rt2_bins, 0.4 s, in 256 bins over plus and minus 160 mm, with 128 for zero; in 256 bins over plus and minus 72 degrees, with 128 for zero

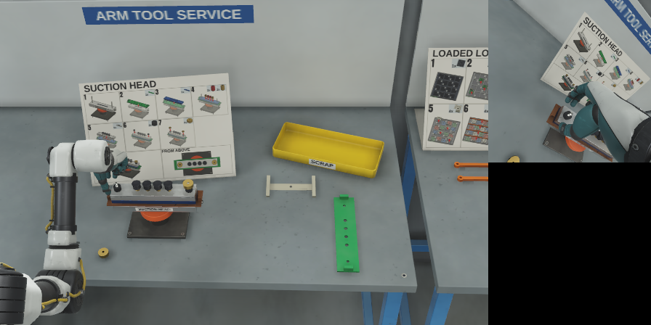R 564 -223 159, -1 1 -100, 100 2 -1, 43, tips 15 18 124, 24 76 126, 6 76 125, -10 41 66, -22 39 60. Base. Camera -596 -681 1379, 71 6 -70, 4 -100 -5

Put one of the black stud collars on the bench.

0 131 119 128 128 128 126 141 128 128 128 128 128 128 128 128 128 128 128 128 128 128 128 128 128 128
